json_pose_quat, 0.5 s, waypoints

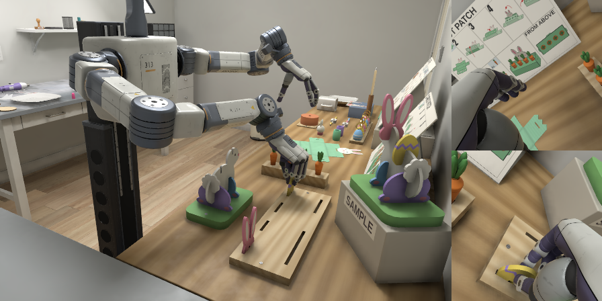R 622 -29 57, 0 0 -100, 100 0 0, 0, tips 16 38 124, 17 54 125, 6 44 70, -10 40 63, -21 40 56. L 536 230 229, 0 0 -100, -100 0 0, 96, tips 15 12 123, 21 -106 124, 4 -106 125, -13 -107 122, -28 -104 102. Camera 855 -882 471, -44 83 -36, 88 47 3
{"right": {"position": [0.622, -0.029, 0.057], "rotation": [0.000, 0.706, 0.708, 0.001], "gripper": 0.000, "thumb": [0.016, 0.038, 0.124], "index": [0.017, 0.054, 0.125], "middle": [0.006, 0.044, 0.070], "ring": [-0.010, 0.040, 0.063], "little": [-0.021, 0.040, 0.056]}, "left": {"position": [0.536, 0.230, 0.229], "rotation": [0.001, 0.707, -0.707, 0.001], "gripper": 0.096, "thumb": [0.015, 0.012, 0.123], "index": [0.021, -0.106, 0.124], "middle": [0.004, -0.106, 0.125], "ring": [-0.013, -0.107, 0.122], "little": [-0.028, -0.104, 0.102]}}

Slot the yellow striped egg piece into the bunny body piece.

{"right": {"position": [0.618, -0.033, 0.081], "rotation": [0.000, 0.693, 0.721, 0.001], "thumb": [0.017, 0.048, 0.120], "index": [0.019, 0.043, 0.121], "middle": [0.006, 0.044, 0.066], "ring": [-0.010, 0.041, 0.058], "little": [-0.021, 0.041, 0.053]}}
